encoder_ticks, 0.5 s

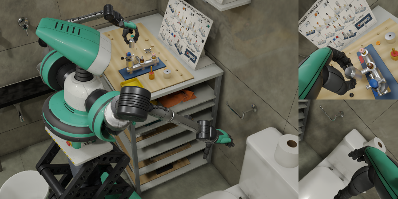R joints 24 146 -51 128 -6 12 127, 361 -468 933, 0 0 -100, 100 0 0, 96, tips 15 -12 123, 21 106 124, 4 106 125, -13 107 122, -28 104 102. L joints 116 78 -88 116 82 -72 31, 512 295 1033, 0 1 -100, -99 15 0, 24, tips 15 -25 124, 24 -67 125, 6 -63 125, -10 -43 56, -22 -41 51. Torso joints 203. Base. Camera -407 -1041 2045, 45 59 -67, 77 -63 -4
2323,3711,1468,3501,1984,2188,3493,96,15,-12,123,21,106,124,4,106,125,-13,107,122,-28,104,102,3365,2937,1048,3365,2978,1227,2400,24,15,-25,124,24,-67,125,6,-63,125,-10,-43,56,-22,-41,51,203,0,0,2048

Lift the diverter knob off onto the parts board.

2323,3711,1468,3501,1984,2188,3493,96,15,-12,123,21,106,124,4,106,125,-13,107,122,-28,104,102,3338,2988,1076,3313,3164,1263,2048,9,17,-41,120,23,-57,123,6,-58,122,-10,-42,56,-21,-41,52,203,0,0,2048
